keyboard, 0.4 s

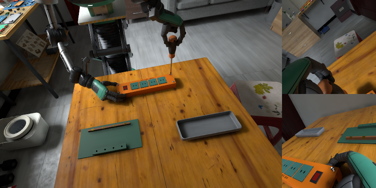R -159 533 476, 78 55 31, 37 0 -93, 68, tips 15 6 124, 24 90 125, 7 88 125, -10 43 56, -22 42 51. L 96 336 542, 4 100 4, -98 5 -17, 24, tips 14 -27 124, 23 -65 125, 6 -67 126, -10 -43 56, -21 -38 54. Base. Camera 1237, -8 77 64, 99 10 0

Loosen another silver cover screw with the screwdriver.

R> x15 L> a2 f1 w2 e41 j1 x15
